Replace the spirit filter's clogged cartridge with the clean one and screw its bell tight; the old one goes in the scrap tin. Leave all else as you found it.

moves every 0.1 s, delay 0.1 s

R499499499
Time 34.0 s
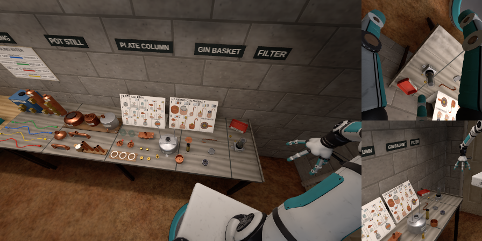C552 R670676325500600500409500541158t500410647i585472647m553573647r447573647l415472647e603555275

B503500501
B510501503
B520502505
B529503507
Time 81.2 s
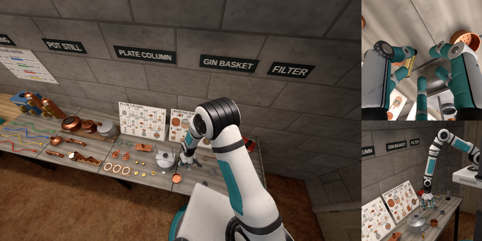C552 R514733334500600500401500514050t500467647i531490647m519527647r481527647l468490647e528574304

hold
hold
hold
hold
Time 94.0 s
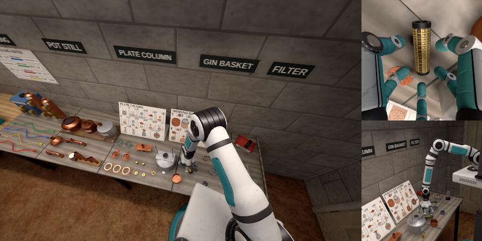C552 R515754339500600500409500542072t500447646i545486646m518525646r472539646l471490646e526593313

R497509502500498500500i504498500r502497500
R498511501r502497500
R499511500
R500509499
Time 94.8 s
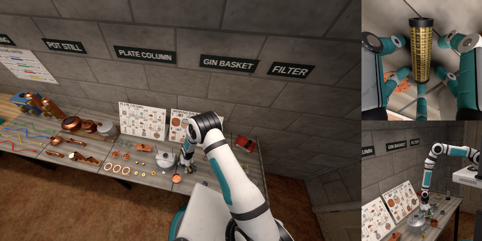C552 R514761340500600500408500540069t500447646i550484646m518525646r474535646l471490646e525600315

hold
Rm498498500l502501500
hold
Rl502501500
Rm499498500l502501500
Rm499498500l502501500
Rm499498500l502501500
Rm499498500l502501500
Rm498498500l502500500
Rl502500500
Rm498498500l502500500
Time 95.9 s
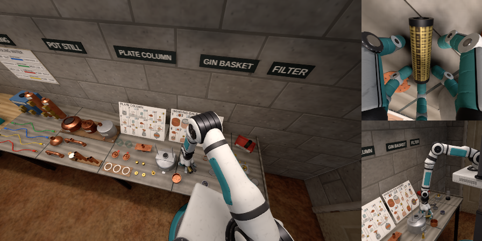C552 R514761340500600500408500540065t500447646i550484646m514520646r474535646l476492646e524600315

Rm499498500l502501500
Rm499498500l502501500
Rm499498500l502501500
Rl502501500
Rm498498500l502501500
hold
Rl502501500
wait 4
R501497498
R501494498
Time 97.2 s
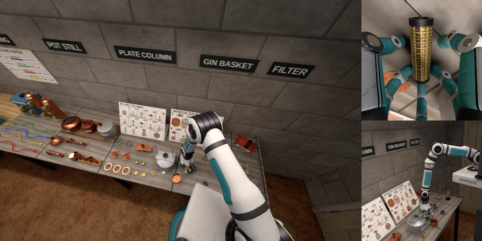C552 R514761340500600500408500540063t500447646i550484646m513518647r474535646l478493648e524600315

R501490498
R501486497
R502482497
R502480496
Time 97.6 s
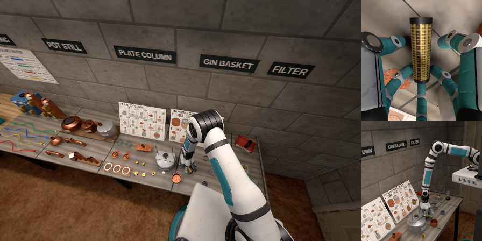C552 R514757339500600500408500540063t500447646i550484646m513518647r474535646l478493648e525596314

R502480496
R502480495
R503480494
R504482493
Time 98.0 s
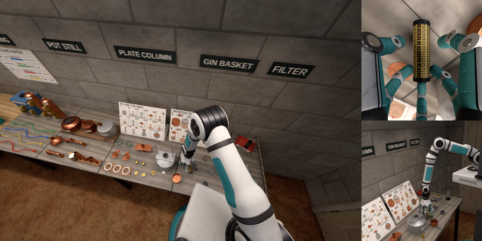C552 R514750338500600500408500540063t500447646i550484646m513518647r474535646l478493648e526588311

R505486492
R505490492
R504492492
R503494493
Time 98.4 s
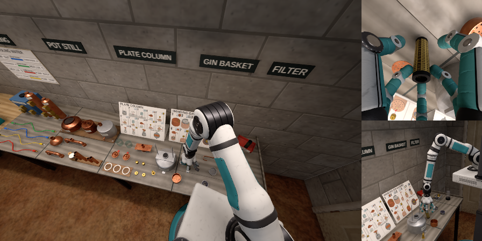C552 R516743336500600500408500540063t500447646i550484646m513518647r474535646l478493648e527582309

R503497495
R502499497
hold
hold
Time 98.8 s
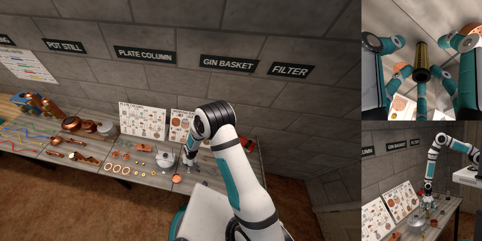C552 R517742334500600500408500540063t500447646i550484646m513518647r474535646l478493648e528581308

R500500499
R501501499
R501502498
R501502497
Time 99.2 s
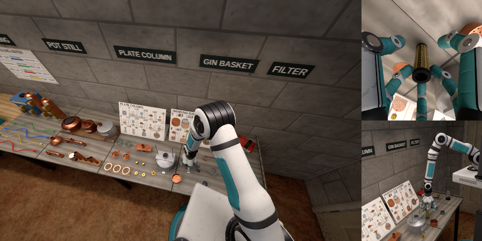C552 R517742334500600500408500540063t500447646i550484646m513518647r474535646l478493648e528581309

R501501496
R502500496
R502500496
R501500496
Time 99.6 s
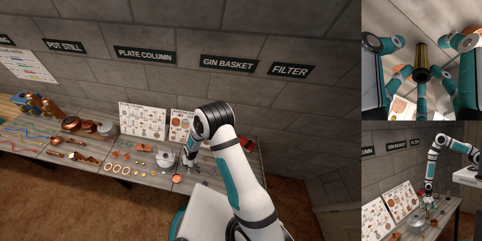C552 R518743333500600500408500540063t500447646i550484646m513518647r474535646l478493648e528582309

hold
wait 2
Rt500503500i497501500m499499499r502498500l503501499
Rt500507500i494502500r504495500
Rt500510500i491503500r506492500
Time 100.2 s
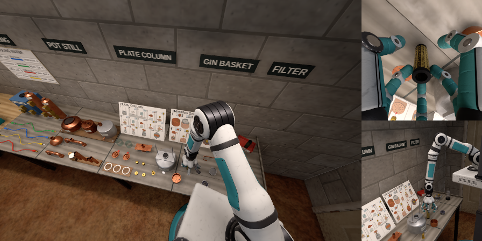C552 R518743332500600500408500540063t500447646i550484646m513518647r475535646l478493648e528582309

Rt500511500i489504500r506492500l502501499
Rt500511500i489504500r503496500
Rt500511500i489504500r502497500
Rt500500499i499500500m497497499l505502498
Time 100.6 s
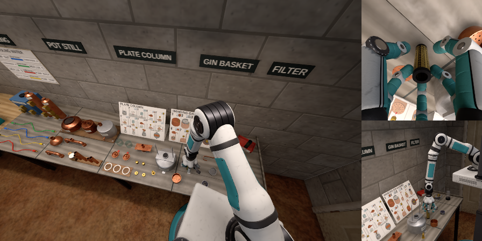C552 R518743332500600500408500540049t500458647i540487646m514518647r480527647l479493648e528582309

Rt500500499i498501499m495493497r504495498l509504496
Rt500504500i496501500m505508499r501499500l491498499
Rt500507501m506510499l489497499
R500499500m506511499r499501501l487497499
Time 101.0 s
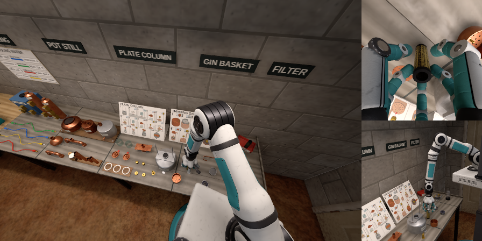C552 R518743332500600500408500540043t500464646i534489646m514518647r483524646l479492647e528582309

R500500501i498501500m503505500l494499500
R499501502m500500501l499500501
R498501502
R498500502l502500500
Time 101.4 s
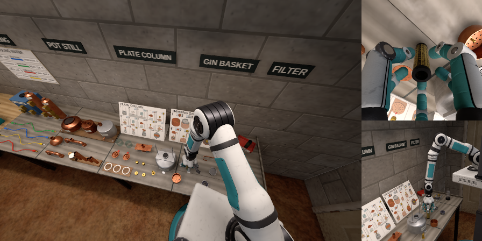C552 R517744333500600500408500540047t500469647i530490646m519527646r482525647l469490646e527582309

R498500502
hold
hold
hold
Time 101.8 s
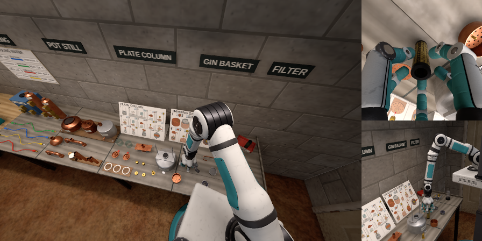C552 R516744334500600500408500540046t500469647i530490646m518525647r482525647l470490646e527583309

R501499498t500504500i497501500m498496500r502497500l503501500
Rt500506500i496501500m497495500r503496500l504502500
R501499498i496501500m497495500r503496500l504502500
R501500498t500506500i496501500m496495500r503495500l504502500
Rt500506500i496501500m496495500r503495500l505501500
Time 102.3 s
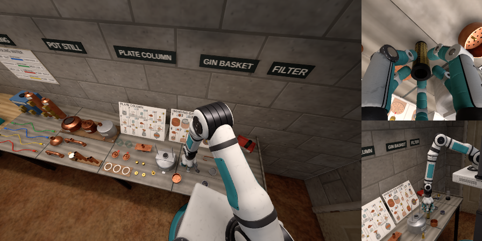C552 R517744333500600500408500540036t500475647i526491646m516521647r484521647l474492646e527583309

Rt500506499i496501500m496495499r503495499
Rt500506499i496502500m496495499r504495499l505501500
Rt500501499i496502500m499499499r501499499l505502500
Ri495502500l501500500
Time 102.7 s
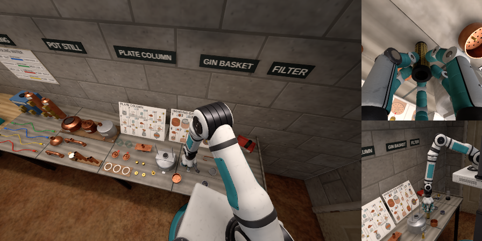C552 R517744333500600500408500540027t500479647i522493647m513517647r487518647l478493647e527583309

Ri495501500
Ri499500500m498498499l503501499
Rt500505498i495502497m495493497r505494497l509503496
R501498499t500509496i490503494m492489494r508490494l514505493
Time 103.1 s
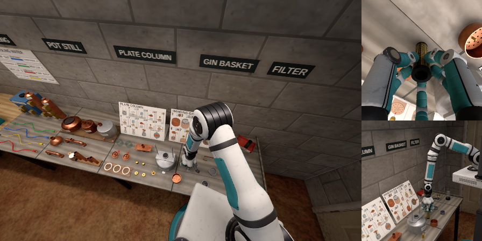C552 R517744333500600500408500540028t500479647i519494647m513518647r486518647l478493647e527583309

R501494499l513504494
R501487499l512504494
R500476499r507490495
R503466499i490504494
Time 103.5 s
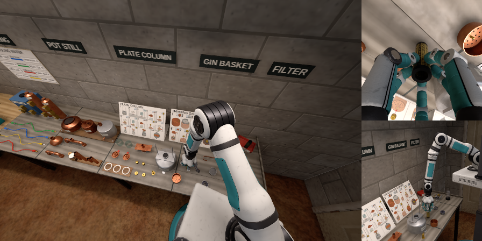C552 R517741333500600500408500540026t500480646i519494646m513517647r488517646l480493647e528581308

R513459498t500508496i489504494m491489493r507490494l513504493
R526458498
R542471498500501500500t500509496i488504494r508489493l514505493
R554487498t500510495i487505493m490487492r508488493l515505492
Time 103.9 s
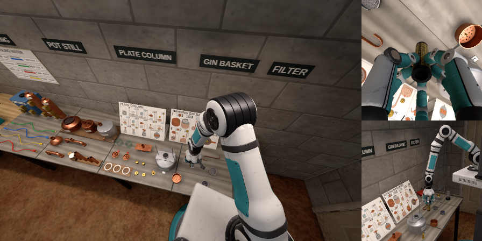C552 R525724333500600500408500540025t500480646i519494646m512517647r488517646l480493647e534567302

R559497498i486505492m490487491r509487492l516505492
R560499498
R559499497
R559499496
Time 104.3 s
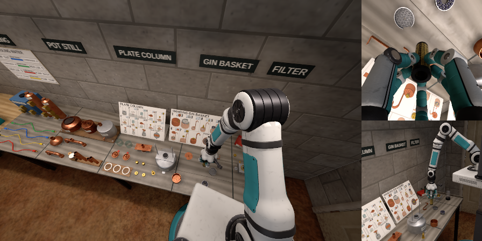C552 R549723333499600500409499541025t500480646i518494646m512516646r487517646l480493647e550563302

R560499497
R560500497
R560500498
R560500498
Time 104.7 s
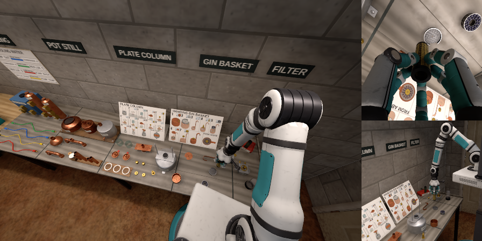C552 R568723332499600500409499542025t500480646i518494646m512516646r487517646l480493647e563564301

R560499497
R559499497
R556499497
R552500498
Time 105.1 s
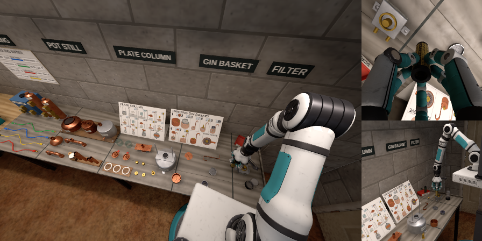C552 R593723331499600500409499541025t500480646i518494646m512516646r487517646l480493647e580565298

R545500498
R538501499
R528505498i487504493m490488492l516506491
R520509499
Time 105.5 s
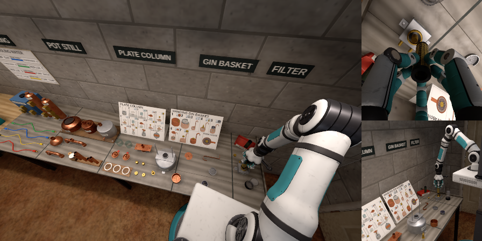C552 R612724331499600500409499542025t500480646i518494646m512516646r487517646l480493647e590568295

R510509499
R504507499
hold
hold
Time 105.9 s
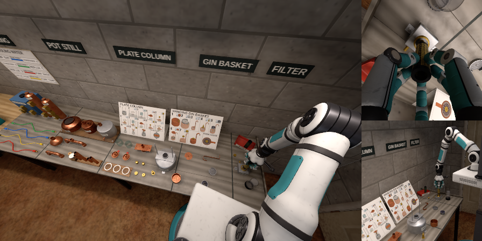C552 R618728331500600500409500541025t500480646i518494646m512516646r487517646l480493647e594572296

hold
R500500500
R500501501
R500502502
R500503501
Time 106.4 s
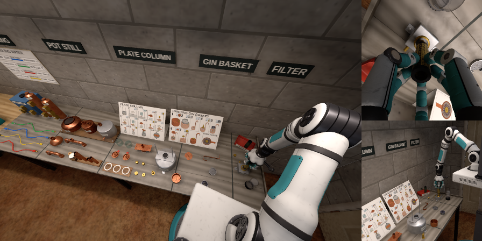C552 R618729331500600500409500541025t500480646i518494646m512516646r487517646l480493647e594573296

R500504499
R500504499
R500504499
R500504499
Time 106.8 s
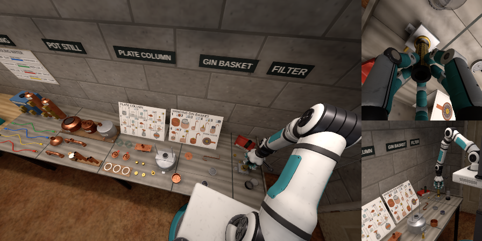C552 R618730331500600500409500541025t500480646i518494646m512516646r487517646l480493647e595575297

R500504498
R500504499
R500505499
R500505499
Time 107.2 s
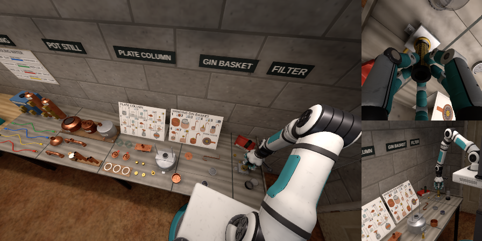C552 R618733331500600500409500541025t500480646i518494646m512516646r487517646l480493647e595576298

R500504499
R501504499
R501504499
R500504499
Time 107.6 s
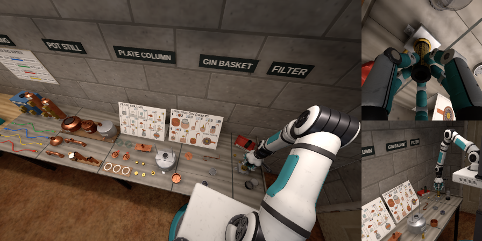C552 R618735331500600500409500541025t500480646i518494646m512516646r487517646l480493647e596578299

R500503499
hold
hold
Rt500505498i493503497m495494497r505494497l509503496
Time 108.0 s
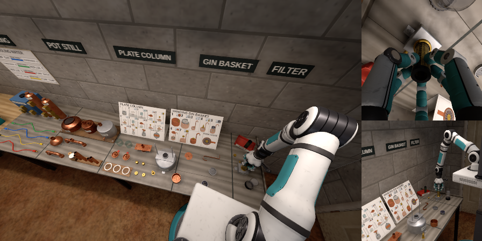C552 R618736331500600500409500542026t500480646i519494646m512517647r487517646l480493647e597579300

Rt500500499i499500500m500499500r500499500l501500500
Rt500499500i501500500m500501500r499500500l499500500
R500499499r499500500
R500494499500498500500t500499500i501500499m500501499r500501499l499500499
R500487498500494500500t500499500r500501500
R500475494501490500500t500495500i505498500m503504500r498504500l496499500
R502466486501486500500t500492500i508497501m505507500r495507500l492497500
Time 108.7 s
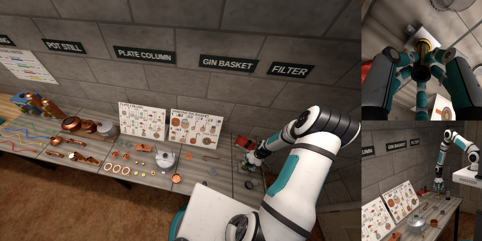C552 R618734331500600500407500538030t500478646i521494646m513518646r486519647l478493647e596577298

R504473467500483500500t500489500i511496501m507509500r494509500l490497500
R506487451499481500500t500489500i512496500m507509500r493510500l489496500
R507498449500481500500t500488500i512496500m507509500r493510500l489496500
R507504456500482500500t500489500i511496500m506509500r493509500l490497500
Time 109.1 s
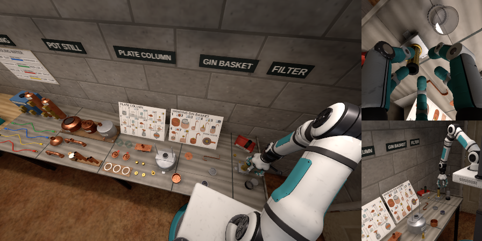C552 R620724319500600500401500515050t500467647i531490647m519526646r481527647l469490647e596566289

R505510467499483500500r496506500l493498500
R502514478499486500500
R501513489500490500500
R500509495500494500500i501500500m501501500
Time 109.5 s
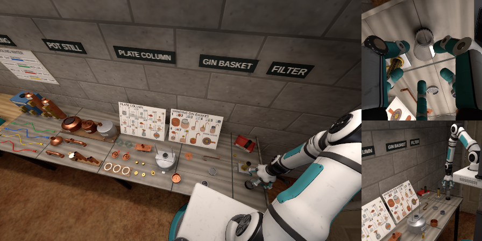C552 R622728305500600500401500490071t500456647i541486647m525535646r475535647l459487647e602567285

R500505498
hold
hold
hold
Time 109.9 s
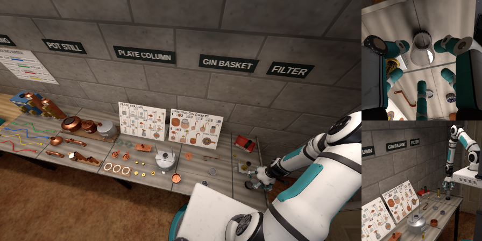C552 R622730303500600500401500484072t500456647i542486647m526536646r474536647l458487647e604569285

R499506500t500503500i497501500m498497500r502497500l504501500
R499514500t500505500i495502500m497496500r503496500l505502500
R499522499t500505500r503496500
R500526499t500505500i495502500m497496500r503496500l505502500
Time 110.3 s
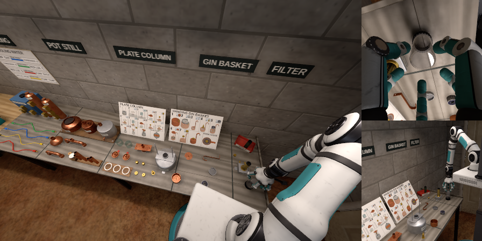C552 R622735304500600500401500485066t500459647i539487647m524533646r476533647l462488647e605572287

R500525499t500505500i495502500m497496500r503496500l505501500
R500521499t500505500i495501500r503496500l505501500
R500514499t500505500i495501500m497496500r503496500l505501500
R499508499t500505500i495501500m497496500r503496500l505502500
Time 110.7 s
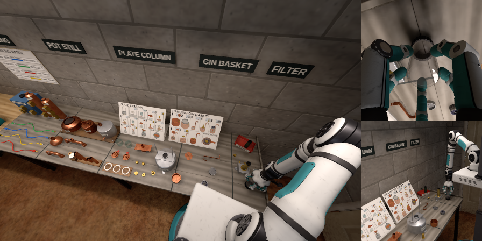C552 R622744304500600500401500485056t500465647i534489647m521529646r479529647l467489647e609581290

R500503499t500505500i495502500r503496500l505502500
Rt500505500i500501500m500500501r503495500l505502500
Rt500501499i497501499m498498499r502497499l503501499
Rt500505497i491503496m494492496r506492496l508502496
R500499499500499500500t500509496i485504494m491487494r509487493l514504494
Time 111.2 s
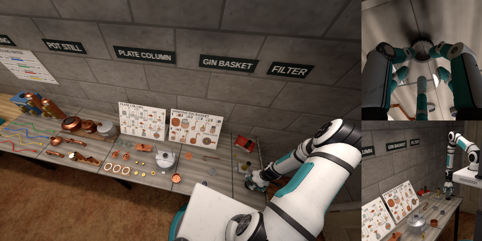C552 R622746304500600500401500485049t500470647i531490647m520528647r481526648l471491647e610583291

R500494499500498499500t500511496i484505493m490486493r510486493l515505493
R499487499500496499500
R499474499500493500500m491488494
R500462499500490500500
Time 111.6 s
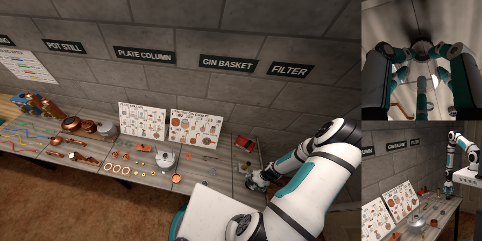C552 R622744303501600500402501481046t500470646i530490646m519526646r482525646l472491646e609581291

R500451500500489500500
R499444501500488500500
R499441507500487501500
R498445515500487501500
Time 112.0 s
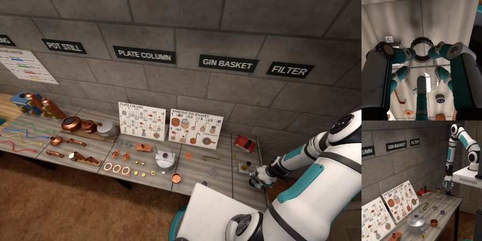C552 R622728304501600500405501468046t500470646i530490646m519526646r482525647l472491646e600564283

R495460530500488500500
R493477542500487500500
R493490545499487501500
R494497540500488501500
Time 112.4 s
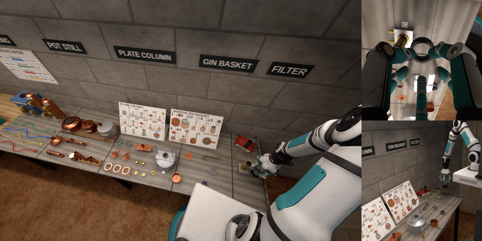C552 R621708314501600501413501451046t500470646i530490646m519526646r482525647l472491646e589554280

R495503530501489500500
R497506520501491500500
R499507511500494500500
R499506504500496500500
